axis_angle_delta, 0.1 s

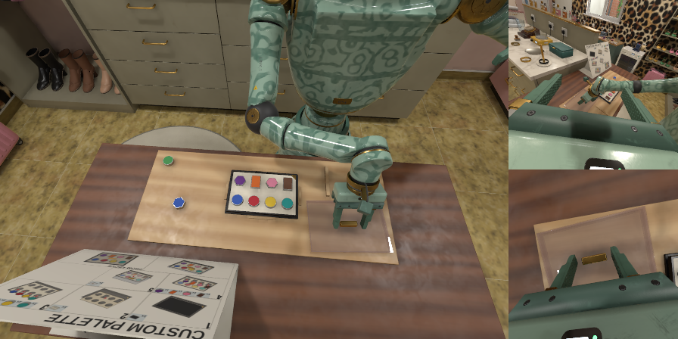R 554 -4 843, 42 3 -91, 7 -100 0, 62. L 402 208 1197, 54 -81 -22, -83 -55 -2, 110. Base. Camera 782 -223 1484, -50 -6 -86, -9 100 -2

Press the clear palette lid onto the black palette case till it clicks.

right position: 0.0 -0.1 0.0; gripper: 2.2
left position: 0.0 0.0 0.0
base: 0.0 0.0 0.0
